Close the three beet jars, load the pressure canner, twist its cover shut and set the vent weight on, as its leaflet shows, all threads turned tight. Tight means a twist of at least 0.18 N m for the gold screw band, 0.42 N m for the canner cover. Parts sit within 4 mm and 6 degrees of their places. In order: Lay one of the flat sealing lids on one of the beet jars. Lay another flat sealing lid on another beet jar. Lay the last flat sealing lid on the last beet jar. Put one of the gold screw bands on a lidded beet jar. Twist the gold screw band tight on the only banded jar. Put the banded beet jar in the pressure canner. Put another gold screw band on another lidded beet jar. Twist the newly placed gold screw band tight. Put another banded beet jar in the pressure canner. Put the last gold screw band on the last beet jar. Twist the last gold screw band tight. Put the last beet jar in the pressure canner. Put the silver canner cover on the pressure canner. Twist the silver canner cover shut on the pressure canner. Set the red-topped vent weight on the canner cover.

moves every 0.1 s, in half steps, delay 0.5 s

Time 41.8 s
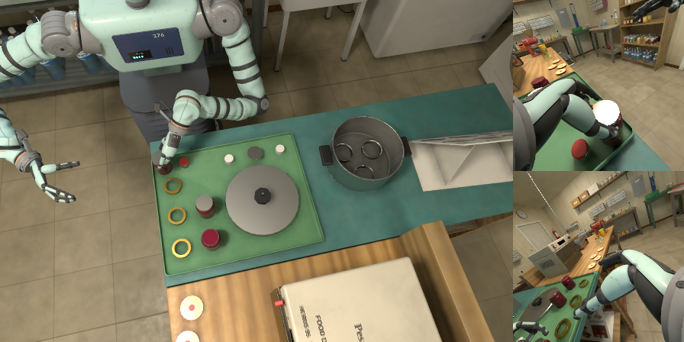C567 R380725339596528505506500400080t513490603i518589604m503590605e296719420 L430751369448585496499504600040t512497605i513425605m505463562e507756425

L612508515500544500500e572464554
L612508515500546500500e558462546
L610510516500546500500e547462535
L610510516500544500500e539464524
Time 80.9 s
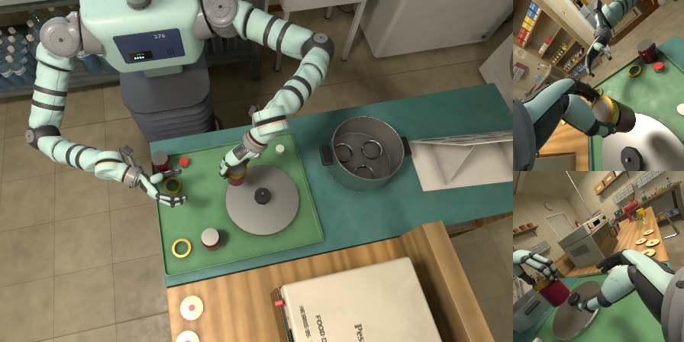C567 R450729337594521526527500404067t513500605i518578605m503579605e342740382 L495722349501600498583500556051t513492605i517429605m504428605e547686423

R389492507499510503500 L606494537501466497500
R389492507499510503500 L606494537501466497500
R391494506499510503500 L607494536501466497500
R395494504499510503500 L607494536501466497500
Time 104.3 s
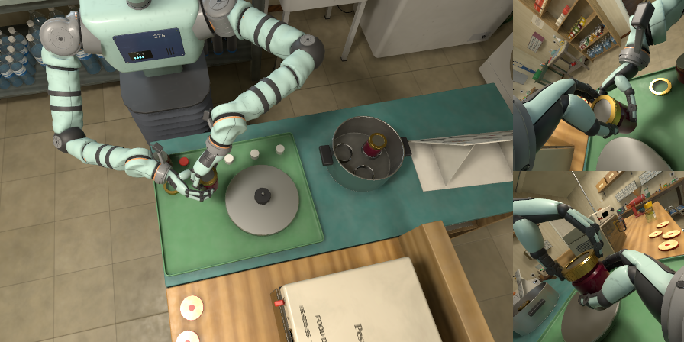C567 R472732342594521527528500404050t513507605i517569605m503570605e359745382 L471721342501600500570499571051t514494605i518430605m503431606e538677411

L497496504502556499500
L497496504502538499500
L497496504499522498500
L497496504499510498500
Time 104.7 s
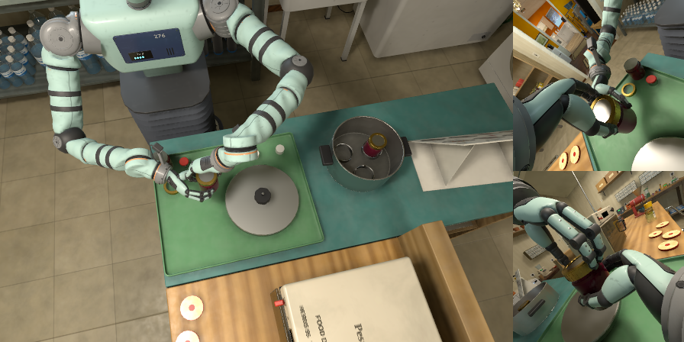C567 R472732342594520527528500404050t513507605i517569605m503570605e359745382 L471721342500600499600500501051t514494605i518430605m503430606e532686403

hold
hold
hold
hold
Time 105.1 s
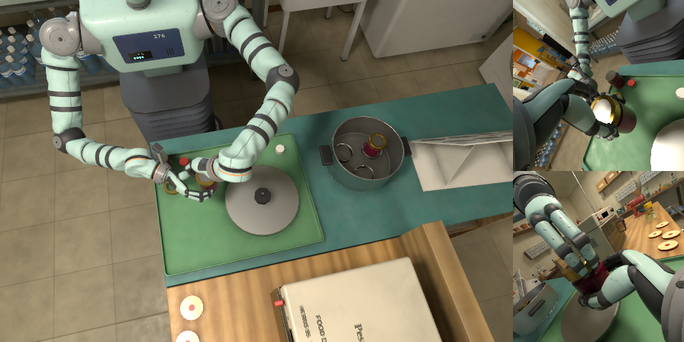C567 R471732342594520527528500404050t513507605i517569605m503570605e359745382 L471721342500600500593500464051t513494605i518430605m503430606e522688396

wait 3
L497498504t499490500i499507500m500505500
Lt501500500i500501500m500501500
L499496503t500501500i500499500m500499500
Lt500501500i500498500m500498500
Lt500501500i500498500m500497500
Lt500502500i500497500m500497500
Lt499505500i500494500m500493500
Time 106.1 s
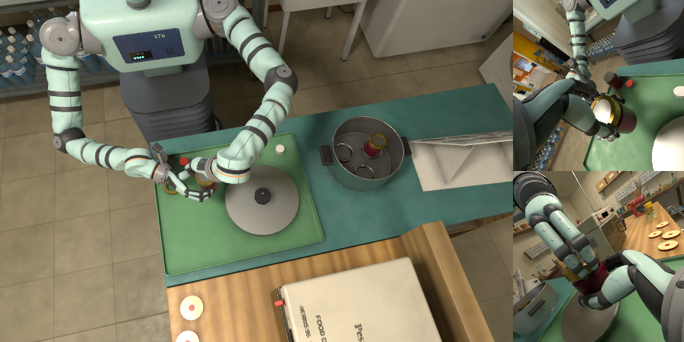C567 R471732342594520527528500404050t512507605i517569605m503570605e359745382 L471722342500600500592500462052t513494605i518430606m503430606e521688396

hold
Lt499502500
hold
L497496504500492500500
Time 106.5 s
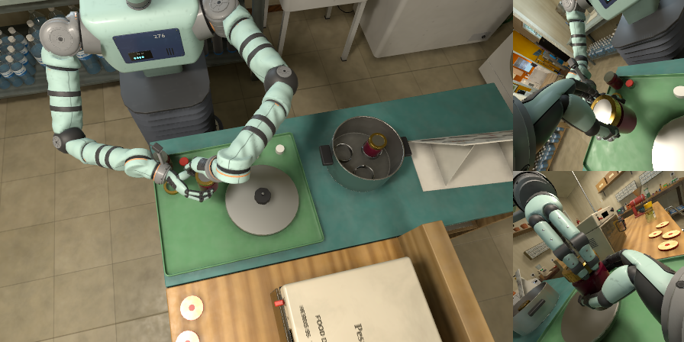C567 R471733342594520527528500404050t512507605i517569605m503570605e359745382 L471721342500600500592500461057t514497605i518427606m503428606e521688396

L497496504500480500500
L499498503500466500500
L499498503500452500500
L498496501500438500500
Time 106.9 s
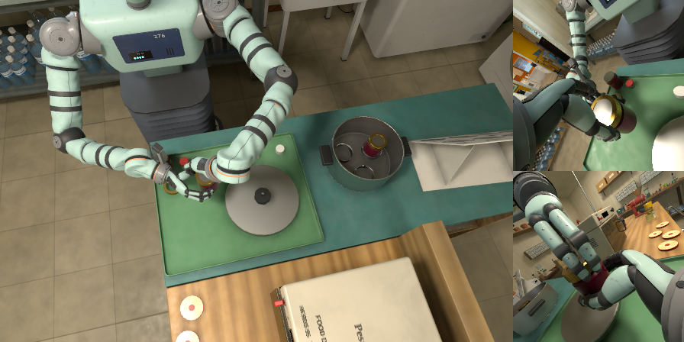C567 R471732342594520527528500404050t512507605i517569605m503570605e359745382 L471721342500600500592500461067t513501605i518422606m503421606e521688396

L498496501500426500500
L499496503500414500500
L499496503500404500500
L498496501500400500500
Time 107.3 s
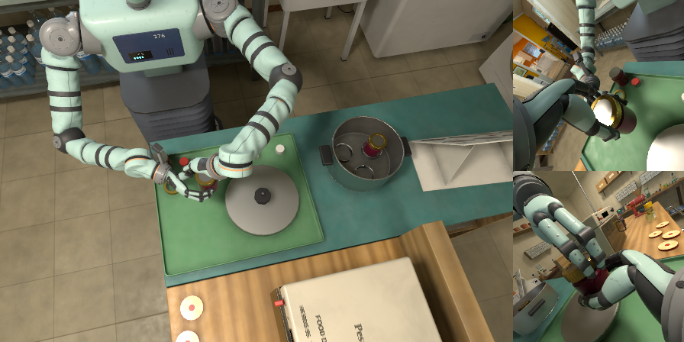C567 R471732342594520527528500404050t512507605i517569605m503570605e359745382 L471722342501600500598499481066t513500605i518422606m503421606e525688398

L498496501497398499500
L498496501497398499500
L498496501499398498500
L498496501499398498500
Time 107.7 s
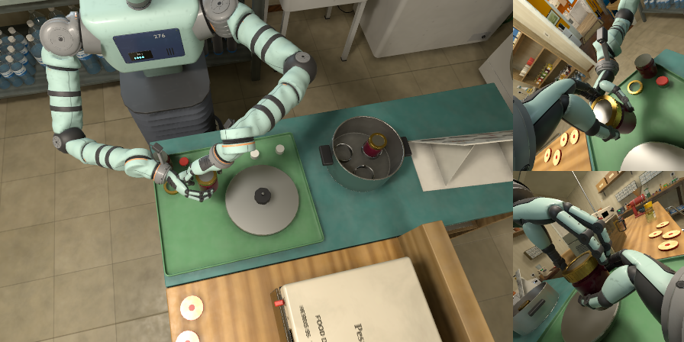C567 R471733342594520527528500404050t512507605i517569605m503570605e359745382 L471722342501600501592498540066t513500605i518422606m503421606e534686406

L498494501499396498500
Rm501487498 L498494501500396496500
L498494501500398496500
L499496503500398496500
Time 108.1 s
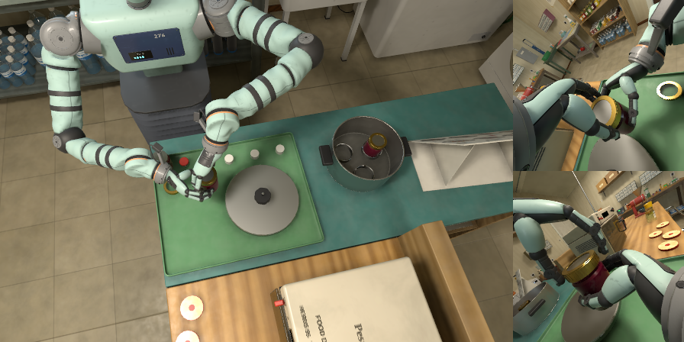C567 R471732342594520527528500404050t512507605i517569605m503570605e359745382 L471722342501600502538498593066t513500605i518422606m503421606e537675411

L499496503499398494500
L499494503501406493500
L499492503502424495500
L499494503500444496500
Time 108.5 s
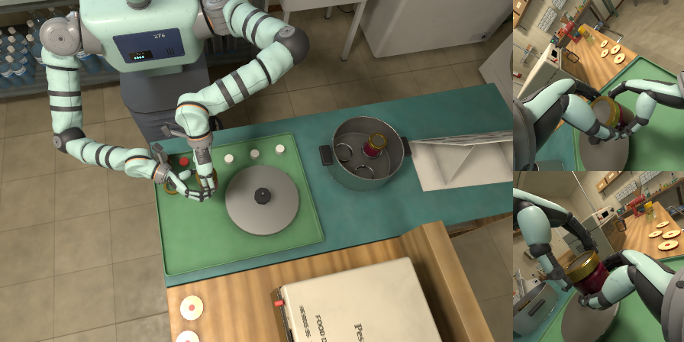C567 R471732342594520527528500404050t511507605i517569605m503570605e359745382 L471722341499600503461497592066t513500605i518422606m503421606e525663405

L500496504500462496500
L502496503501478497500
Rt505534492m501486497
L499496503500498500500
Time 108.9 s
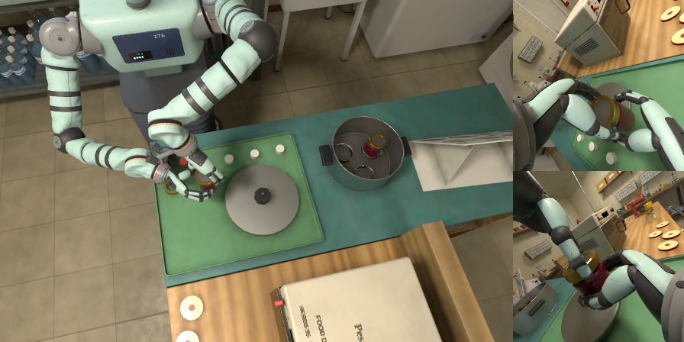C567 R471732342594520527528500404050t511507604i517569605m503570606e359745382 L471722342499600503413498549066t513500605i518422606m503421606e505653398

L499496503
hold
hold
Lt500498500i499502500m501502500
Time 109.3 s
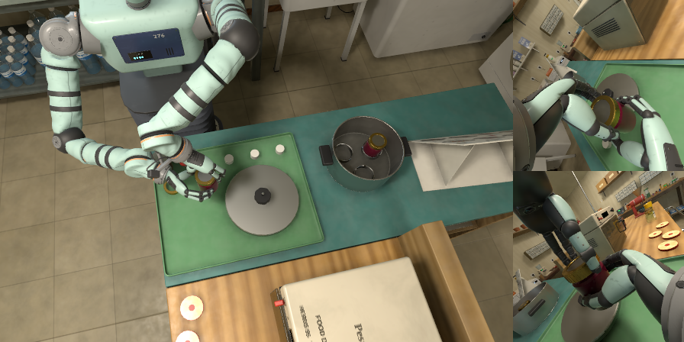C567 R471732342594520527528500404050t511507604i517569605m503570606e359745382 L471722342501600503402500519066t513500605i518422606m503421606e495651397

Lt500496500i499504500m501504500
hold
Lt500496500i500504500m500504500
Lt500496500i500504500m500505500
Lt500496500i500504500
Lt500496500i500504500m500505500
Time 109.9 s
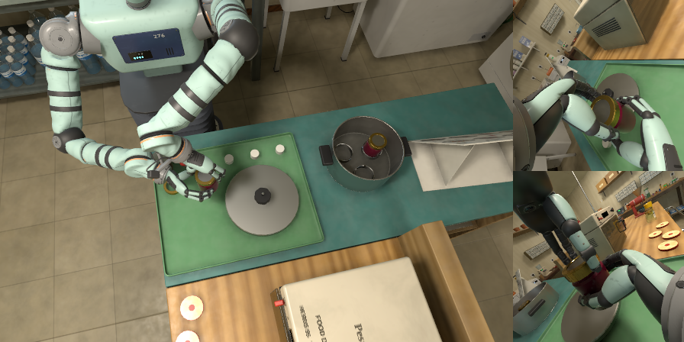C567 R471732342594520527528500404050t512507604i518569605m504570605e359745382 L471721341501600503402500518065t513499605i518423606m503422606e494651396

Lt500497500i500502500m500501499
Lt500487500i500508500m500504499
Lt501478498i500513499m500507499
L499496503500502500500t501475496i500516498m500509498
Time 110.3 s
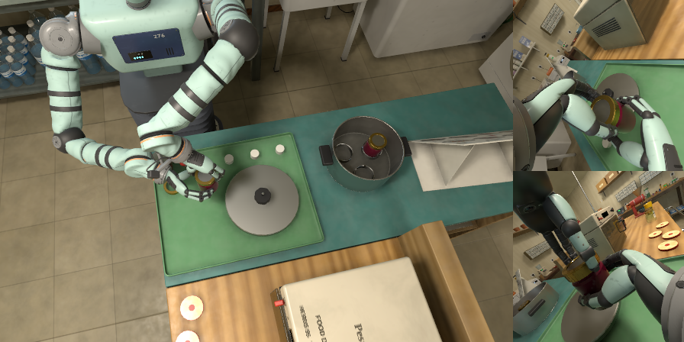C567 R471732342594520527528500404050t512507604i518569605m504570605e359745382 L471721341501600503402500518055t513495605i517427605m504427606e494651396

L499496503500514500500t501475496i500516498m500510498
L500496504498528501500i499517498
L500496504499542503500
L500498504501556502500
L500498504501572502500
Rt505535492 L500498504500584504500
L500498504500594504500
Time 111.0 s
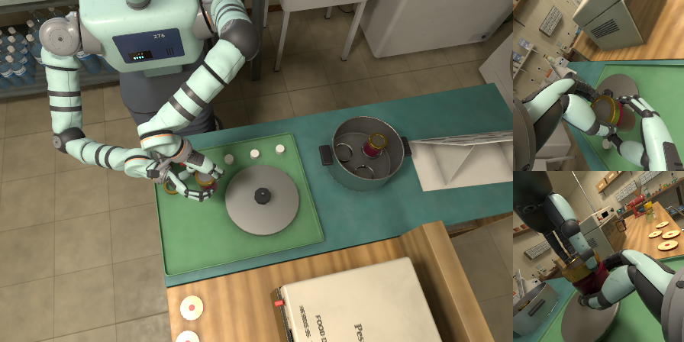C567 R471732342594520527528500404050t512507604i518569605m504570605e359745382 L471721341501600503403500523051t513492605i518429605m503429605e495651397

L500498504500600504500
L500498504502604503500
L500498504502606503500
L500498504500606504500
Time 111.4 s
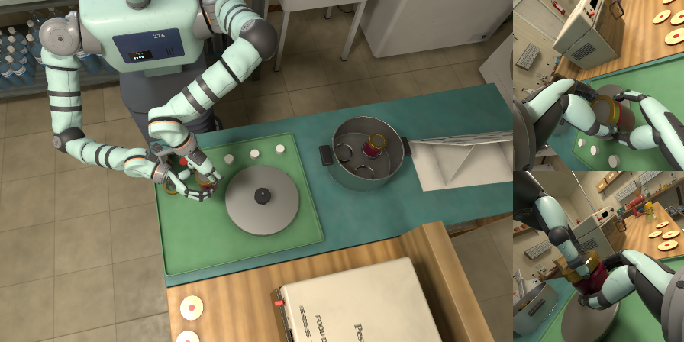C567 R471732342594520527528500404050t512507604i518569605m504570605e359745382 L470721342501600503421499561051t514492605i517429605m503429605e508653399

L500498504501606506500
L500498504501604506500t499476496
L501498502501604506500
L501498502503604505500
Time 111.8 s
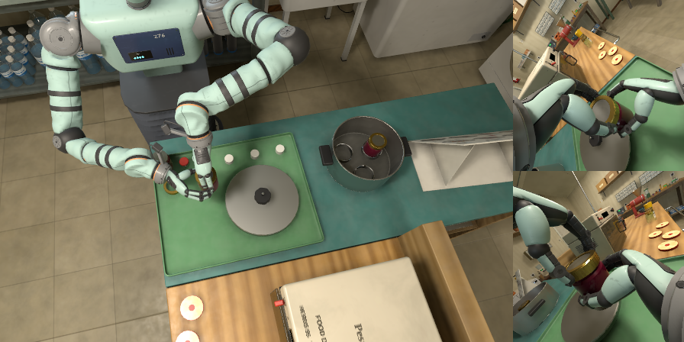C567 R471732342594520527528500404050t514507605i518569605m504570605e359745382 L470721342501600504484497599051t514492605i517429605m503429605e528665406

L499498503503602505500
L497498504500592504500
Rt501535492 L497498504502576503500
L497498504501558502500
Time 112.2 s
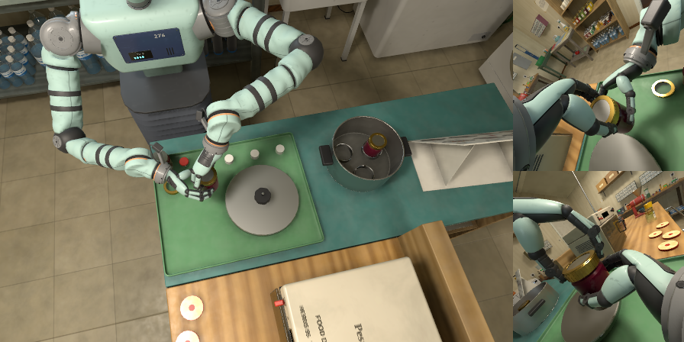C567 R471732342594521527528500404050t514507605i518569605m504570605e359745382 L471722342502600503561496580051t513492605i517429605m503429605e537677411

L497498504500544500500
L497498504502532499500t495475496i501517498m502509499
L497498504500522500500
L499496503500512500500t492476496i501516498
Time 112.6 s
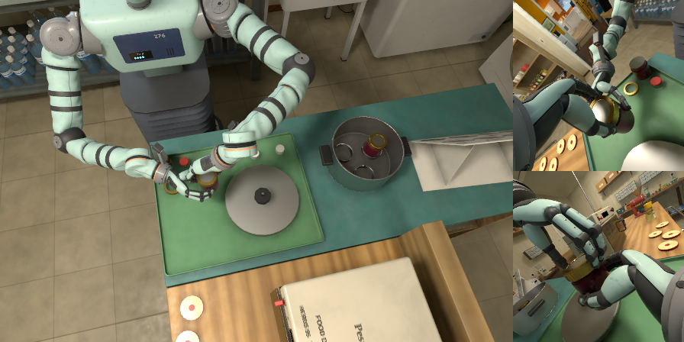C567 R471733342594521527528500404050t515506605i518569605m504569605e359745382 L471722342501600503599499516051t513493605i517429605m503429605e532687404

L499496503
Lt490476495
hold
Rt500527496i500483498m500491499
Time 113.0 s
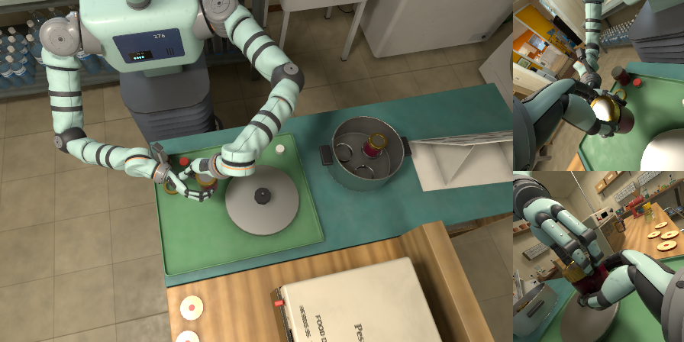C567 R471733342594521526527500404050t514506605i517569605m504569605e360746383 L471722342501600503598500481050t518492605i516430605m502429605e525689398

Rt500509500i500494500m500497500
Rt500499500i500501500m500501500 Lt489476495i501516498
Rt500499500i500501500
Rt499498500i500502500m500502500
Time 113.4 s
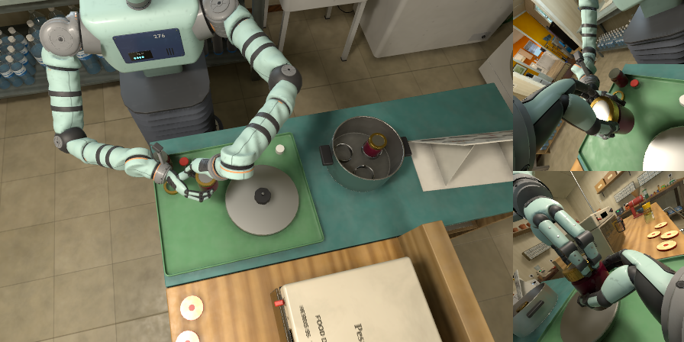C567 R471733341594520526526500404050t515506605i517569605m503569605e360746383 L471722342501600503597500477050t518492605i517430605m503429605e524688397

Rt499498500i500502500m500502500 Lt500477496i500514498m501513497
Rt499494499i500504500m500505500 Lt504477497
Rt499494500i501508500m501509500
Rt499496500i501508500 Lt507476497m499512498
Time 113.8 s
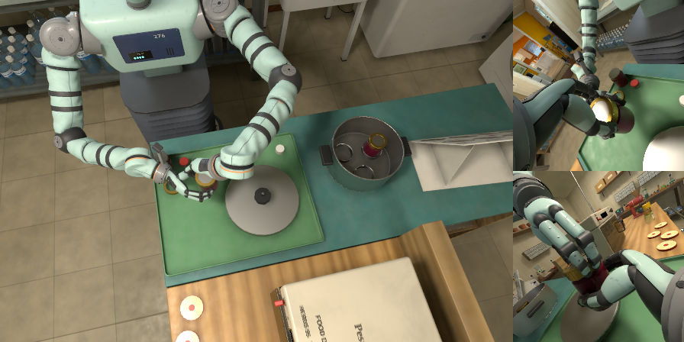C567 R471732341594520526526500404052t515505605i517570605m503570605e360746383 L471722342501600503597500477050t516492605i517430605m503429606e524689397

Rt499499500i501504500m500503500
R497496502t499501500i500499500 L499494503
R480492497 L502482503500496500500t505475496i498512498
R459488493t499501500m500499500 L507468505500488500500
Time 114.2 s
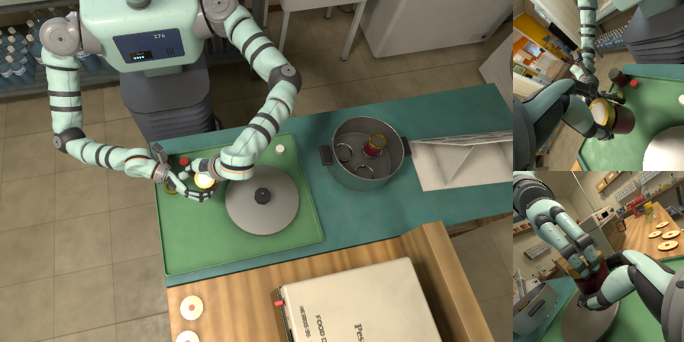C567 R471732342594520527528500404059t514502605i517574605m503573605e359745382 L471722342501600504597500476050t505492604i519432605m505428606e524689397

R433486487 L525464507499470498500e530476525
R410482486 L544468509499452498500t504475496e552478544
R398482491500502500500 L568478515498444501500e566484560
R394486495 L586490518498442501500
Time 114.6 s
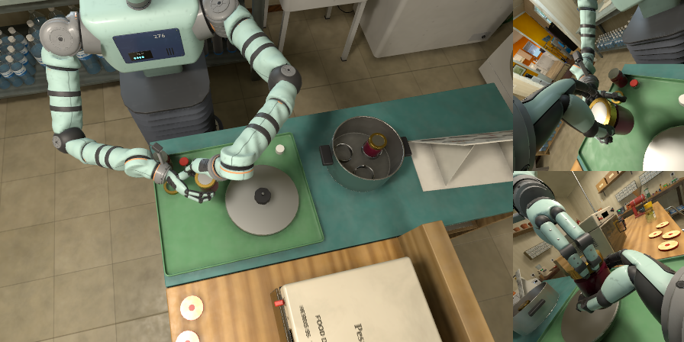C567 R471732342594520527528500404068t513499605i518580605m503580605e359745382 L471722342501600503597500476050t509493604i519432605m505428605e524689397

R391488502499504503500 L592496517500440500500
R388490505497508504500 L588500515500440500500
R389492507499510503500 L586498514500442500500
R388492505499508503500 L587498515499442498500
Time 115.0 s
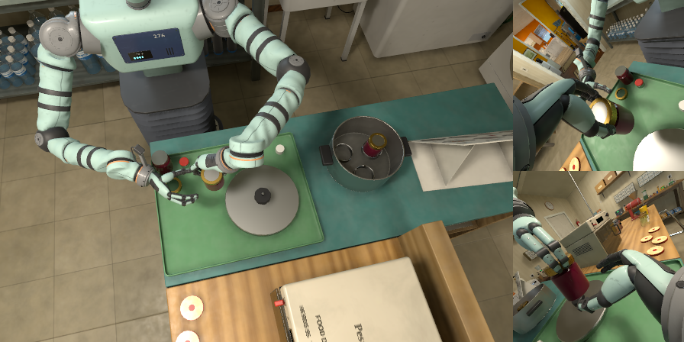C567 R457730339594521527527500404067t513500604i518579605m503579605e346740381 L477716343501600503600499498050t511493604i518431605m504428606e531684403

R389494507499508503500 L585500516499440498500t503475496i499514498m500510498
R389494507499510503500e425420554 L587500515499440498500
R390492504499510503500e441460567 L587500515501440497500
R393492505499508503500 L586500514501440497500
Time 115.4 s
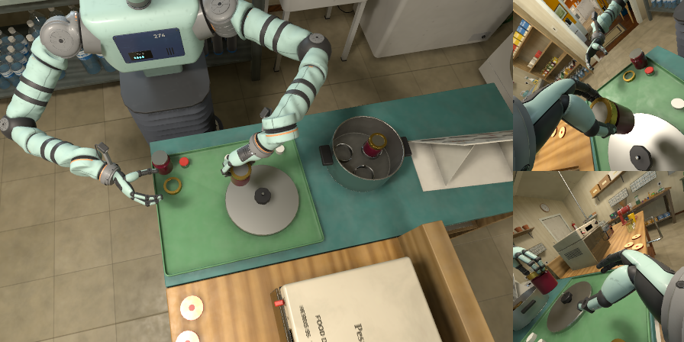C567 R433728338595523522523500403067t513500604i518579605m503579605e323731388 L497716346499600502590500543050t512493604i518431605m504429606e545682420

R394494507499508503500 L586498514499440498500
R401494507498508501500 L584498515499440498500
R425494505498506501500 L584500515501442497500
R451496502500504500500 L586500514501442497500
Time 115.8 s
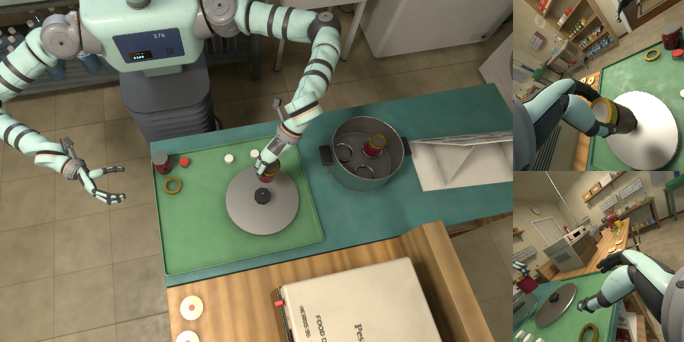C567 R409727338596525515515500401067t513500604i518579605m503579605e304715399 L516716349499600501562500579050t513493604i517431605m504429605e552679436

R475498500 L587500513501440497500
L588502515501440497500
R498498501500500500500 L588500515501440497500
L587500515501440497500
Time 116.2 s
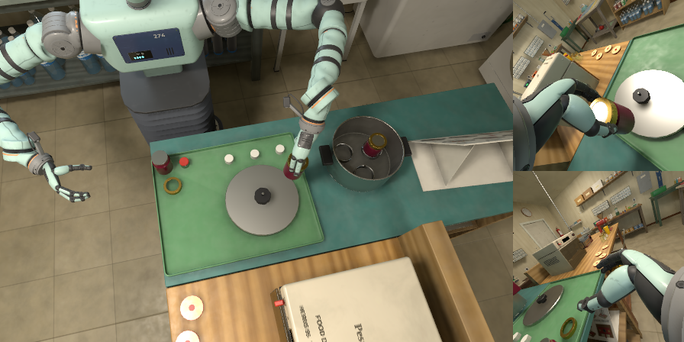C567 R386726339596527508509500400067t513500604i518579605m503579605e296717417 L536717352499600501520499598050t514493604i517431605m504429605e555676446

L588500515501440497500
L591504515501438497500e497500479
L588510515501438497500e496500472
L580514512503440496500
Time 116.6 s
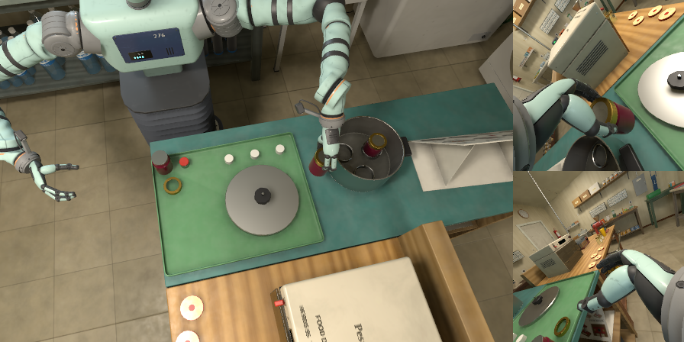C567 R379726339596527507507500400067t513500604i518579605m503579605e296719421 L555718355499600501474499597050t514493604i517431605m504429605e555674451

L569522512503440498500
L559528511502440499500
L548534508502440499500t500475496
L536540507503444496500
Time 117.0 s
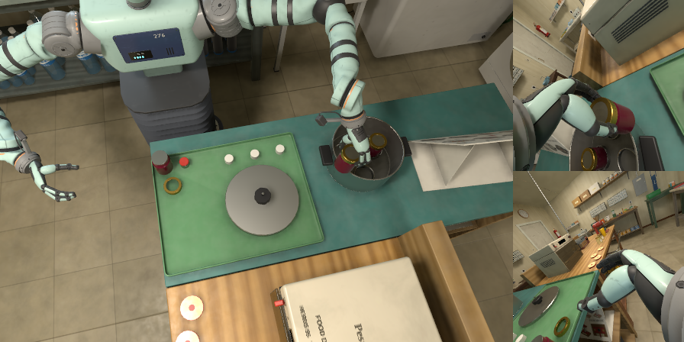C567 R379726339596528507507500400067t513500604i518579605m503579605e295719421 L575720358499600501433498575050t514493604i517431605m504429605e555675450

L524546505503458496500
L515548503502476499500
L506544503502488499500
L499534503
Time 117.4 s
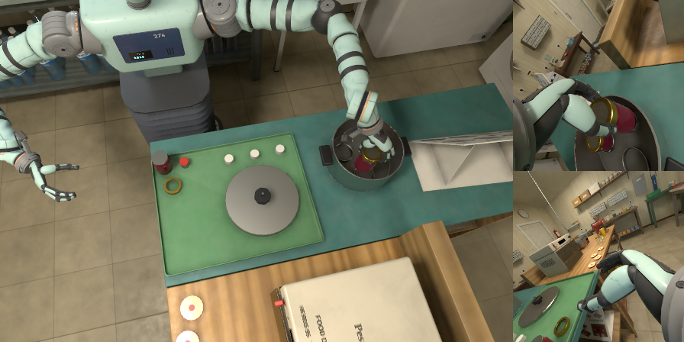C567 R379726339596528507507500400067t513500604i518579605m503579605e295719421 L592725360498600502407497537050t514493604i517431605m504429605e554677442

L497518504
hold
hold
L498494501
